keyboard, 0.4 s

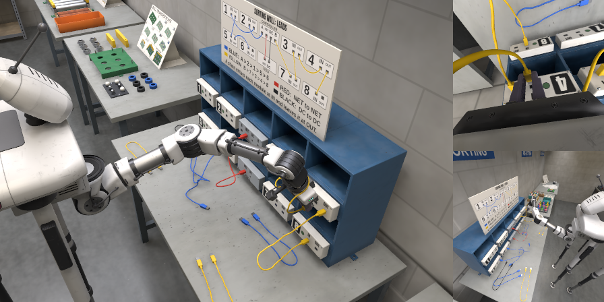R 253 899 860, 34 92 19, -49 0 87, 14. Base. Camera 1173, 0 62 78, 100 0 0

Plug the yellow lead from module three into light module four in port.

> d8 r1 w6 i1 l2 x13
